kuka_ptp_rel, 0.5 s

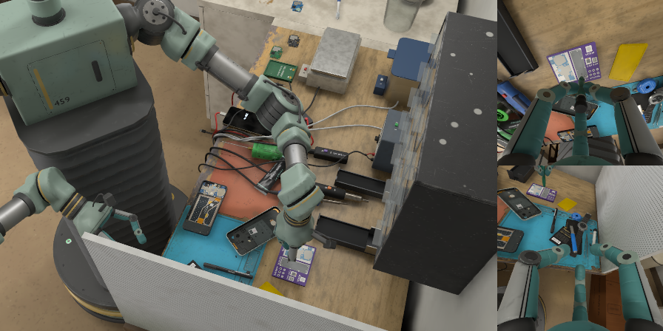R joints 78 31 -126 142 15 -94 -131, 411 -29 141, 71 50 -50, 49 -86 -15, 36, tips 0 -26 146, 23 13 147, -22 12 146. L joints 55 36 -46 79 105 -130 -139, 563 309 93, 0 0 -100, 83 -56 0, 7, tips 0 14 146, 10 -5 147, -8 -3 146. Torso joints 377. Base. Camera 1015 -79 1259, -50 29 -82, 48 87 1

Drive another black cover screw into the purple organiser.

R: GRIP(35.7)
L: PTP_REL {A1 -0.41, A2 -0.22, A3 0.26, A4 -0.42, A5 -0.83, A6 0.54, A7 -0.75}
L: GRIP(17.9)
